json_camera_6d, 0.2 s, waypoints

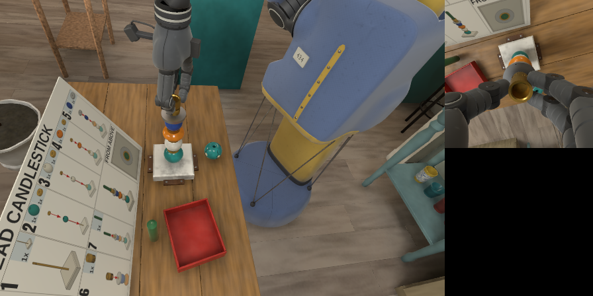R -110 -108 567, -15 60 78, 18 -76 62, 21, tips 0 -23 176, 15 20 177, -15 22 178. Camera 663, 16 -60 -79
{"arm": {"position": [-0.110, -0.108, 0.567], "rotation": [-0.972, -0.235, -0.008, 0.179, -0.762, 0.622], "gripper": 0.021, "thumb": [0.000, -0.023, 0.176], "index": [0.015, 0.020, 0.177], "middle": [-0.015, 0.022, 0.178]}}

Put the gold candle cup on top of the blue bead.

{"arm": {"position": [-0.111, -0.108, 0.568], "rotation": [-0.795, -0.544, 0.267, 0.588, -0.586, 0.558], "gripper": 0.006, "thumb": [0.000, -0.010, 0.172], "index": [0.015, 0.011, 0.174], "middle": [-0.015, 0.011, 0.174]}}
